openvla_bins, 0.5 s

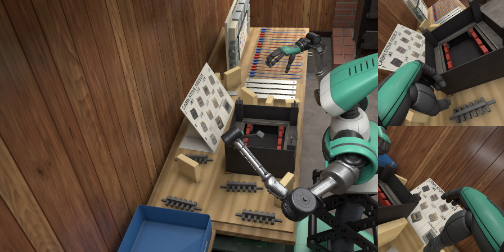R 445 -288 1928, -44 80 40, -83 -20 -52, 96, tips 15 -12 123, 21 106 124, 4 106 125, -13 107 122, -28 104 102. L 215 104 1612, 19 72 66, -7 69 -73, 23, tips 15 -28 125, 21 -65 126, 4 -66 125, -13 -66 122, -28 -68 110. Base. Camera 1360, -11 -77 -63

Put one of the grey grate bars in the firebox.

128 128 128 128 128 128 255 128 128 128 128 128 128 128 128 128 128 128 128 128 128 128 134 176 163 129 135 132 61 128 128 128 128 128 128 128 128 128 128 128 128 128 128 128 128 128 128
